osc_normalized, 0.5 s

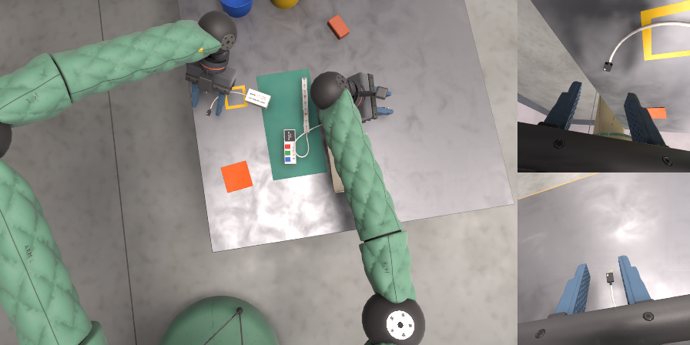R 978 284 51, 62 -53 -59, -65 -76 0, 37. L 644 602 52, -52 -25 -82, 43 -90 0, 54. Camera 517 290 1036, 10 10 -99, 71 -70 0

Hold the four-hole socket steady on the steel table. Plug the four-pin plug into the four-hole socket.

[0.001, 0.000, -0.172, -0.002, 0.001, -0.042, 0.56, 0.002, 0.004, -0.173, -0.003, 0.004, -0.014, 0.55]
